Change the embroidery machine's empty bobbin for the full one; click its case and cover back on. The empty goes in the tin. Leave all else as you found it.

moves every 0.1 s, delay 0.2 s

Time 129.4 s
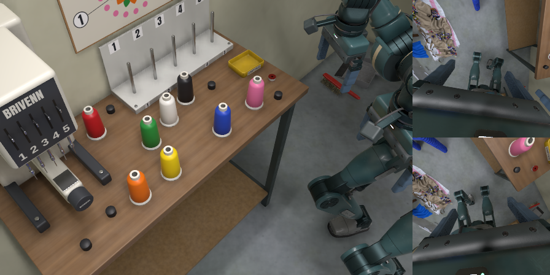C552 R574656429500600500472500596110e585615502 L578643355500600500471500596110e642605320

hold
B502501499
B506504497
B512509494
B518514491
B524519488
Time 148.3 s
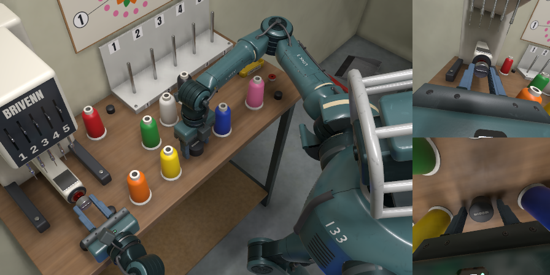C552 R491719418500600500570500571066e545660470 L428689359429500570570500571030e509704259

R500495500 L501500499
R500488500 L504500496
R500475500 L508500491
R499462499501500501500 L510499486e506498483
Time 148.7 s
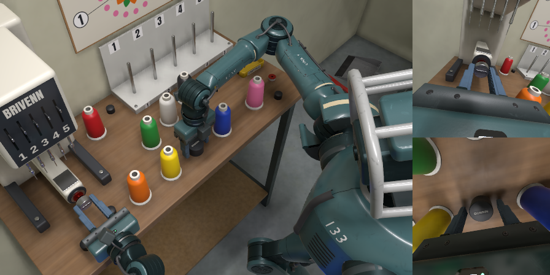C552 R491717418500600500570500571066e545659470 L428689358429500570570500571030e509704259

R493451495508500508500e492480493 L501497473
R486445489516500516500e483471486 L487495461
R480444480519500519500e474464477 L473494454
R476447473518500518500e468461468 L465493452
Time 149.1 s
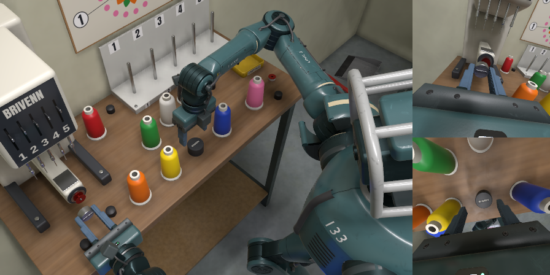C552 R488699417492599508570500571066e543654469 L429688349429500570570500571030e512702252

R470453466518500518500e465458457 L462493454
R466460460518500518474e469452447 L465493460
R464468456517500518500e475451438 L474494471
R462475454517500518500e477459432 L484496482
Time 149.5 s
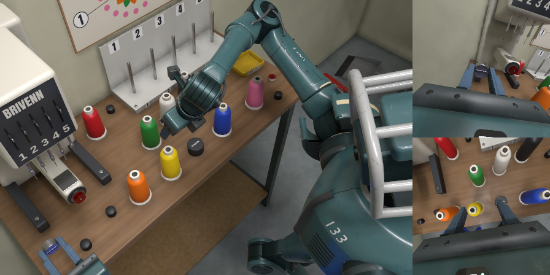C552 R477678404465587535570500571065e530638455 L415685330429500570570500571030e511686242

R461484453517500517500e480469427 L493499492
R460491452516500517500e480482426
R461498454516499517500e479498428
R462505456515499516500
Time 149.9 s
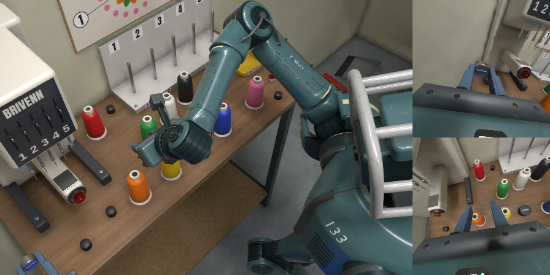C552 R460668384446564555571499570040e520620426 L409683323429500570570500571030e509677241

R464513460515499515500
R466519465514500515500
R470526471514499514500
R474532477513499513500e486543458
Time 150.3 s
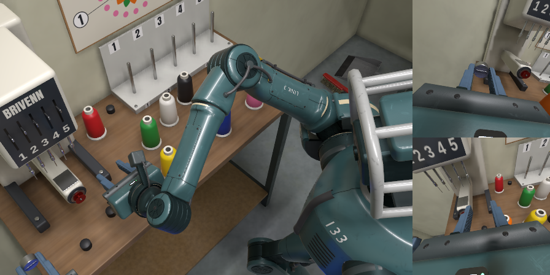C552 R442671364433532567571500570040e510626390 L409683323429500570570500571030e509677241

R479535485512499512500e487546469
R484534492511500511500e488548480
R490526497508500507500e491537490
R495517499504499504500e494523496
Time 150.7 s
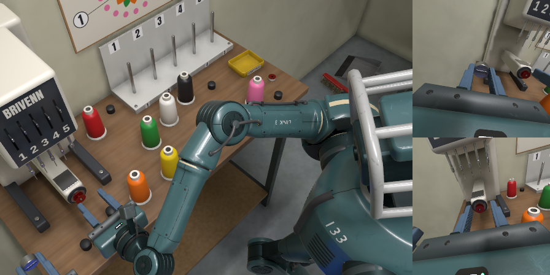C552 R434683357429508570571500571040e506640377 L409684323429500570570500571030e509677241

R498508500502499502500
L500500500
hold
R500500501
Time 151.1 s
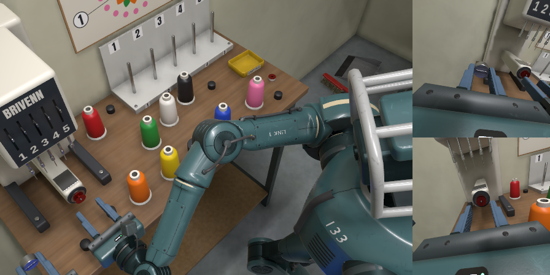C552 R432689356429500570570500571040e503651374 L409683323429500570570500571030e509677241

R499500501
R496500504
R493500508
R489501512e496504510
R487501513e494509513
